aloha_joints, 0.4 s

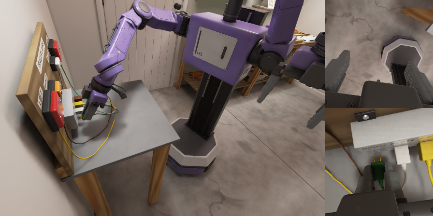R joints 106 11 52 60 74 66 -127, 719 -137 846, 47 -16 -87, -33 -94 0, 21. L joints 165 -14 -32 96 48 -94 -5, 455 368 1085, 0 0 -100, 0 -100 0, 94. Torso joints 648. Base. Camera 853 338 1289, -58 -48 -66, -70 71 10
[2.872, -0.237, -0.561, 1.669, 0.840, -1.642, -0.088, 1.00, 1.847, 0.194, 0.914, 1.047, 1.294, 1.160, -2.218, 0.22, 0.648, 0.000, 0.000, 0.000]

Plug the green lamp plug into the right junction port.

[2.872, -0.237, -0.561, 1.669, 0.840, -1.642, -0.088, 1.00, 1.844, 0.196, 0.915, 1.041, 1.297, 1.159, -2.227, 0.00, 0.648, 0.000, 0.000, 0.000]
